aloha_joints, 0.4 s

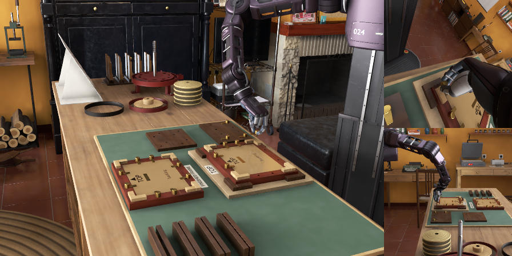R joints 75 64 -124 98 -50 34 82, 343 -233 84, -1 0 -100, -9 100 0, 7, tips 13 27 105, 20 47 105, 6 46 105, -9 35 49, -18 35 45. Torso joints 852. Base. Camera 1423 482 568, -68 -64 -35, -69 72 2
[1.304, 1.109, -2.168, 1.703, -0.865, 0.589, 1.425, 0.09, 0.013, 0.027, 0.105, 0.020, 0.047, 0.105, 0.006, 0.046, 0.105, -0.009, 0.035, 0.049, -0.018, 0.035, 0.045, 0.852, 0.000, 0.000, 0.000]

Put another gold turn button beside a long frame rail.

[1.345, 0.817, -2.187, 1.643, -0.886, 0.463, 1.690, 0.00, 0.013, 0.036, 0.102, 0.019, 0.043, 0.104, 0.005, 0.042, 0.103, -0.009, 0.035, 0.049, -0.018, 0.035, 0.044, 0.852, 0.000, 0.000, 0.000]
